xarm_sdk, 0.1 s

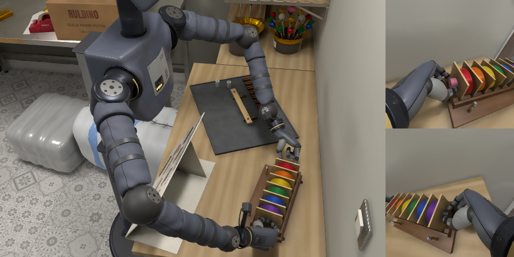R 554 -209 72, -5 82 -58, 98 -6 -18, 10, tips 16 29 124, 15 64 125, 6 45 63, -10 43 56, -22 42 51. L 571 65 64, 5 -72 -69, -99 7 -14, 8, tips 18 -32 123, 15 -66 126, 6 -44 69, -10 -40 61, -21 -40 55. Base. Camera 595 -915 1170, -27 67 -69, 94 33 -4
right.set_servo_cartesian([554.5, -209.0, 71.5, -163.0, -52.9, 72.8])
right.set_gripper_position(90)
right.move_thumb(16.1, 29.0, 124.1)
right.move_index(15.1, 63.6, 124.9)
right.move_middle(6.5, 44.8, 62.9)
right.move_ring(-9.8, 43.0, 55.8)
right.move_little(-22.1, 41.8, 50.9)
left.set_servo_cartesian([571.1, 65.5, 63.8, -168.7, -45.1, -101.9])
left.set_gripper_position(70)
left.move_thumb(18.0, -31.7, 123.4)
left.move_index(14.7, -65.7, 125.6)
left.move_middle(6.3, -43.6, 68.6)
left.move_ring(-10.0, -40.2, 60.9)
left.move_little(-20.9, -40.0, 55.1)
base.move(0.0, 0.0, 0.0)

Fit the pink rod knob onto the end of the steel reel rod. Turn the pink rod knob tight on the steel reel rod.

right.set_servo_cartesian([553.8, -210.0, 68.0, -162.9, -52.7, 72.8])
right.set_gripper_position(0)
right.move_thumb(15.5, 52.9, 116.0)
right.move_index(18.1, 44.4, 118.5)
right.move_middle(6.4, 44.7, 63.2)
right.move_ring(-9.9, 43.2, 55.7)
right.move_little(-21.8, 41.8, 50.8)
left.set_servo_cartesian([571.5, 65.9, 66.4, -147.7, -41.1, -115.9])
left.set_gripper_position(0)
left.move_thumb(17.4, -50.6, 116.8)
left.move_index(18.8, -41.7, 116.6)
left.move_middle(6.3, -43.5, 66.5)
left.move_ring(-10.0, -40.2, 58.6)
left.move_little(-21.0, -39.8, 53.6)
base.move(-0.1, 0.0, 0.0)
